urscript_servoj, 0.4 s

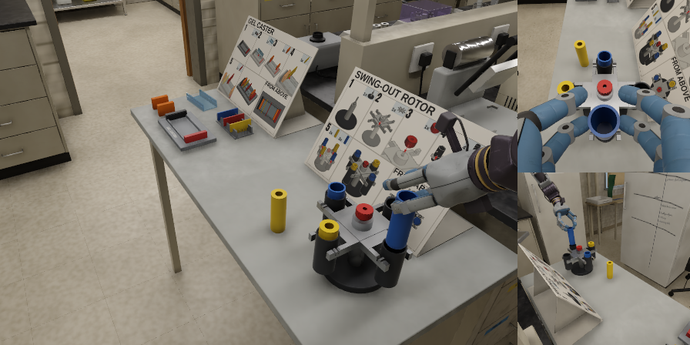R joints -27 19 134 103 -46 53, 647 35 262, 46 -55 -70, -77 -64 0, 32, tips 18 -24 147, 18 23 147, -18 23 146, -18 -23 146. Torso joints 549. Base. Camera 792 602 680, 14 -80 -58, -99 -17 0
servoj([-0.4741, 0.3366, 2.3467, 1.8062, -0.8029, 0.9240])
rq_move(191)
set_thumb([0.018, -0.024, 0.147])
set_index([0.018, 0.023, 0.147])
set_middle([-0.018, 0.023, 0.146])
set_ring([-0.018, -0.023, 0.146])
set_torso([0.549])
set_base([0.000, 0.000, 0.0000])

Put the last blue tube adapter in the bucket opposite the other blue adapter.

servoj([-0.4732, 0.4017, 2.3579, 1.7324, -0.7875, 1.0275])
rq_move(188)
set_thumb([0.018, -0.025, 0.147])
set_index([0.018, 0.024, 0.147])
set_middle([-0.018, 0.009, 0.141])
set_ring([-0.018, -0.010, 0.141])
set_base([0.000, 0.000, -0.0002])
